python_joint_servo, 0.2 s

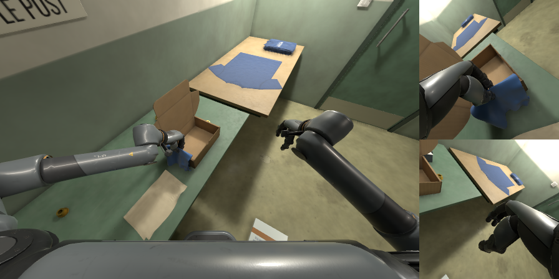R joints -6 56 -7 139 29 -82 50, 472 -295 236, 2 0 -100, 99 -14 2, 50, tips 17 13 124, 27 80 125, 6 80 124, -16 80 121. L joints 40 73 -70 125 34 -42 48, 504 147 128, -1 0 -100, -85 53 1, 0, tips 16 -37 124, 24 -54 125, 6 -53 125, -13 -49 122. Torso joints 739. Base. Head 0 52. Camera 125 0 687, 61 0 -79, 0 -100 0
right.servo_j([-0.100, 0.984, -0.130, 2.434, 0.503, -1.429, 0.865])
right.gripper.move(0.050)
right.move_thumb(0.017, 0.013, 0.124)
right.move_index(0.027, 0.080, 0.125)
right.move_middle(0.006, 0.080, 0.124)
right.move_ring(-0.016, 0.080, 0.121)
left.servo_j([0.691, 1.271, -1.226, 2.181, 0.597, -0.730, 0.846])
left.gripper.move(0.000)
left.move_thumb(0.016, -0.037, 0.124)
left.move_index(0.024, -0.054, 0.125)
left.move_middle(0.006, -0.053, 0.125)
left.move_ring(-0.013, -0.049, 0.122)
torso.move(0.739)
base.move(0.000, 0.000, 0.000)
head.move(0.001, 0.909)

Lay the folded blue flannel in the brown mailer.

right.servo_j([-0.100, 0.984, -0.129, 2.434, 0.504, -1.429, 0.865])
right.move_index(0.026, 0.080, 0.125)
right.move_ring(-0.016, 0.081, 0.121)
left.servo_j([0.742, 1.200, -1.261, 2.100, 0.606, -0.727, 0.843])
left.move_thumb(0.022, -0.073, 0.105)
left.move_index(0.022, -0.032, 0.115)
left.move_middle(0.006, -0.040, 0.119)
left.move_ring(-0.012, -0.048, 0.121)
